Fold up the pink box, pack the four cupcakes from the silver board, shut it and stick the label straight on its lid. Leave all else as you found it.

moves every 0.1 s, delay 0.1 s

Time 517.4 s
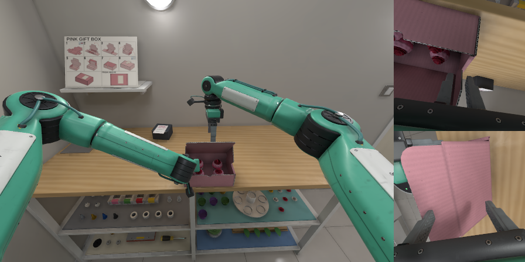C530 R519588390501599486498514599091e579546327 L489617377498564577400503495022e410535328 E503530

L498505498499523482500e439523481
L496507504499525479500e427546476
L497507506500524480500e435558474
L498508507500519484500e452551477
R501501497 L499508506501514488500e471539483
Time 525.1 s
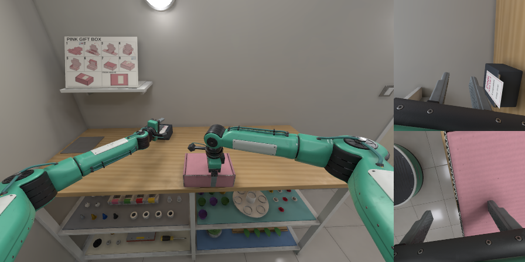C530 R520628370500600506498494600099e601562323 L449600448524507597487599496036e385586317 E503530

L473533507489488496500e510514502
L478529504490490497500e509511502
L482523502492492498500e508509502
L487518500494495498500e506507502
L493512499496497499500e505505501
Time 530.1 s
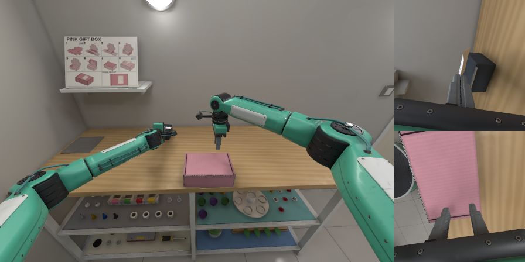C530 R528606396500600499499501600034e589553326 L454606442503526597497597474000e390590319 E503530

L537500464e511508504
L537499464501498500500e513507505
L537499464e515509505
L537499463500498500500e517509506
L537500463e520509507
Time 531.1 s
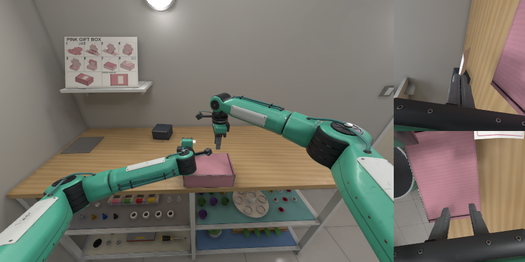C530 R528606396500600499499501600034e589553326 L492606404498526597499597474000e405599323 E503530

L536499464e533509506
L536499464500498500500e535509505
L535499465e536509504
L532502469500498500500e533508503
R500499499 L526504475
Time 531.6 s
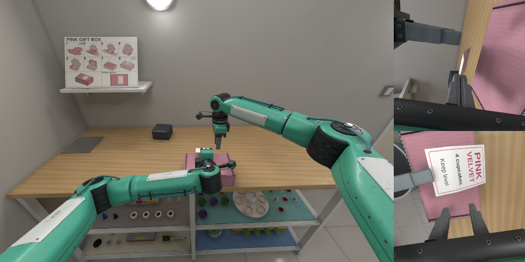C530 R528606396500600499499501600034e589553326 L511606385495526596500597474000e422604326 E503530

L519505483
L511505490
L505502495
hold
L500499499
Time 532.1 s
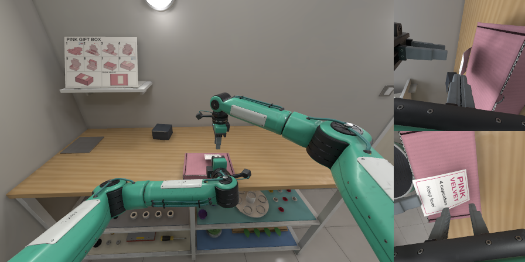C530 R528605396500600499499501600034e588553326 L520609377493526596500597474000e432607327 E503530

hold
hold
hold
L499500499
hold
hold
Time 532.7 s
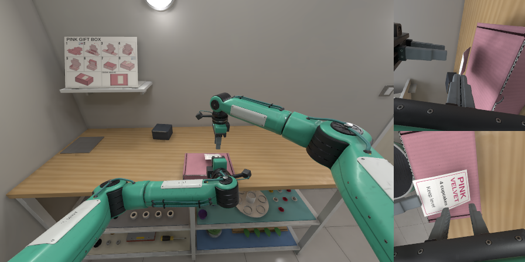C530 R528605396500600499499501600034e588553326 L520609377493526596500597474000e432607326 E503530

L499499499
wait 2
R496500498500501500500 L499502498
R493503497500502500500 L499506497
R490506497 L499510498
R489510498 L500512499
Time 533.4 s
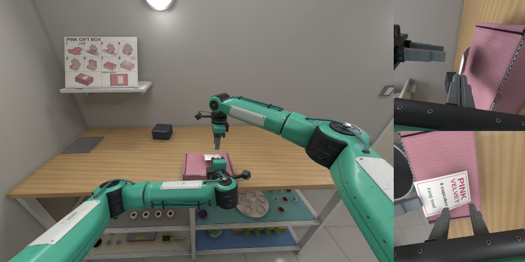C530 R526606396500600499500501600034e588553326 L520610377494526596500597474000e431608326 E503530

R490514499 L500513498
R492517499 L500513497
R494520499 L499513496
R496523499 L499512495
R498524498 L500510496
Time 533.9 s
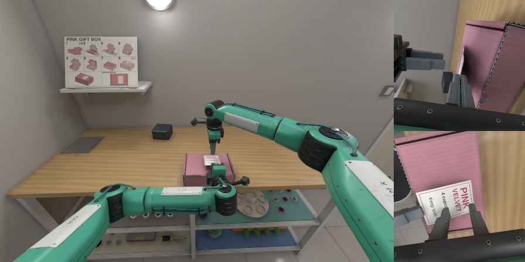C530 R522614396500600499500501600034e584558328 L520617376493526596500597474000e431611324 E503530

R500522498e496510502 L500507498
R500519499 L500503498
R500515499
R499510499
R500506499 L500498499500500500510
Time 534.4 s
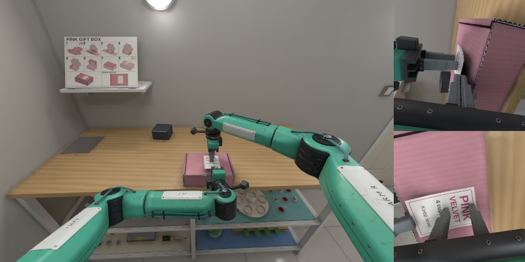C530 R522626396500600499500501600034e584563328 L520621375493526596500597474000e431613323 E503530

L500496499e499496502
L500495497
L500494491
L501493484
L501491475
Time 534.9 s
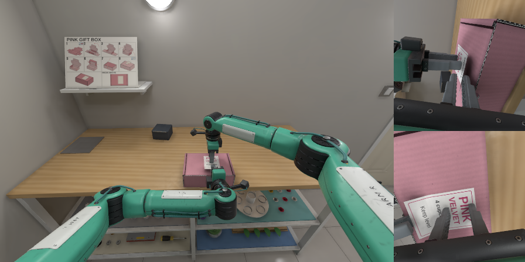C530 R521627396500600500500500600034e584564328 L520620374493526596500597474010e431612324 E503530

R500502499 L499489471500500500540
R500496499 L481487476500500500540e484498500
R500490497 L461485486501500500540e463493499
R500485490 L449482489501500500522e452490497
R499484481 L449480487
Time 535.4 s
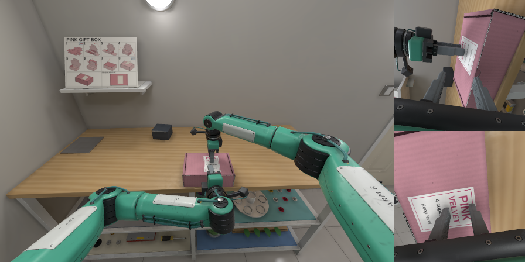C530 R521625396500600499500501600034e584563328 L512614363494526596500597474056e425612323 E503530

R500489474 L452479483
R501496471 L455478482
R501505476 L458479483
R501510484e507503498 L462481484e465487490
R500513492 L470485487
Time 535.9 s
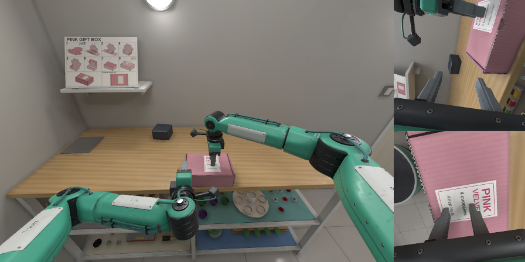C530 R522622384500600500500500600034e593561326 L488604355494526597500597474060e402607319 E503530

R500512497 L479489490
R500509499 L489494494
R501504500 L497497498
hold
R501500500500500500540
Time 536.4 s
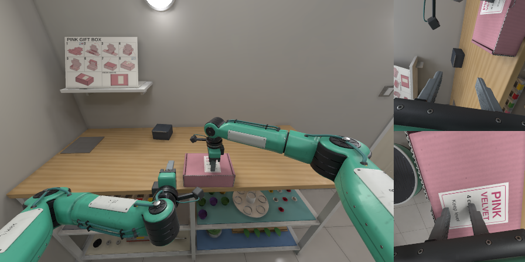C530 R522627383500600499500501600034e594563326 L478599351494526597500597474060e393604316 E503530

R501493499500500500540
R502484499500500500534
R506474497
R512469495
R520466493e516481493
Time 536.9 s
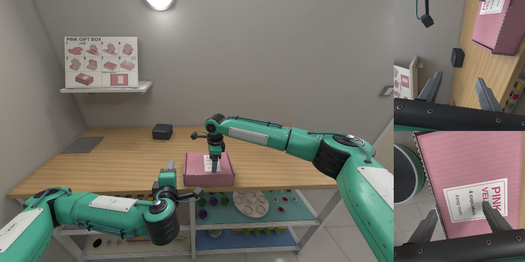C530 R523622382500600499500501600080e595560325 L478599351494526596500597474060e393604316 E503530

R527466492
R534467491
R538471489
R537473489
R532477490500500499500
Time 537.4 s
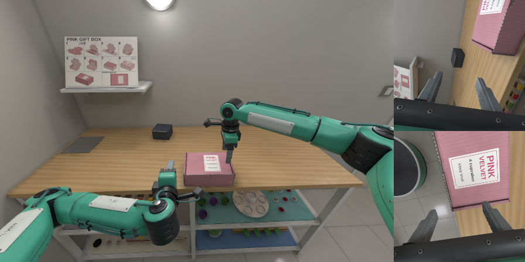C530 R535606379500600499500501600080e609552319 L478599351494525597500597475060e393604316 E503530

R524482493
R517487495
R509493496
hold
hold
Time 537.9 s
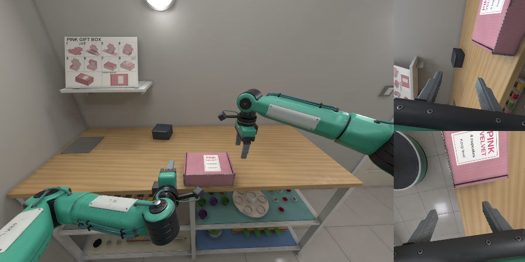C530 R549596375500600499500501600080e617549313 L478599351494525597500597475060e393604316 E503530

hold
R500499499
hold
hold
hold
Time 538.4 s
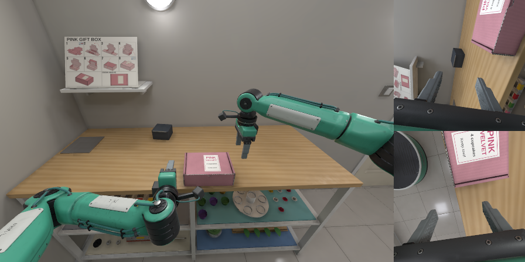C530 R549596375501600499500501600080e617549313 L478599351494525597500597474060e393604316 E503530

hold
hold
hold
hold
hold
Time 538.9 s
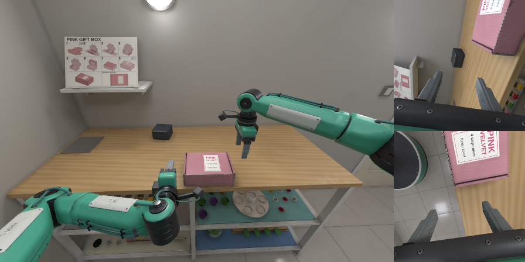C530 R549596375501600499500501600080e617549313 L478599351494525597500597474060e393604316 E503530

done
